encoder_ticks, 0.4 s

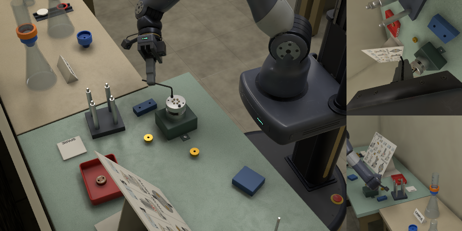R joints 36 41 96 59 81 -37, 465 -64 139, 29 84 -46, -34 -36 -87, 3. Torso joints 420. Base. Camera 741 886 1009, -24 -66 -72, -93 36 -2
2462,2516,3141,2718,2970,1628,3,420,0,0,2048

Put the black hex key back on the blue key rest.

2460,2511,3139,2718,2978,1635,0,420,0,0,2048
